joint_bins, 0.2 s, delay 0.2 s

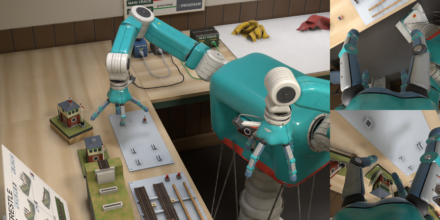R joints 118 84 -100 112 113 -83 -24, 434 -329 912, 0 -1 -100, 34 94 -1, 49, tips 0 -31 124, 96 0 109, 0 32 123, -96 0 108. L joints 156 75 -120 86 -45 105 -56, 412 325 1132, 0 0 -100, 0 -100 0, 126, tips 0 73 123, 73 0 123, 0 -73 123, -73 0 123. Torso joints 278. Base. Camera 1197 927 1919, -51 -66 -56, -80 60 1

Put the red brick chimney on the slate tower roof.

125 157 130 159 123 127 131 100 128 128 128 128 128 128 128 128 128 128 128 128 128 128 128 128 128 128 128 255 128 128 128 128 128 128 128 128 128 128 128 128 128 128 128 128
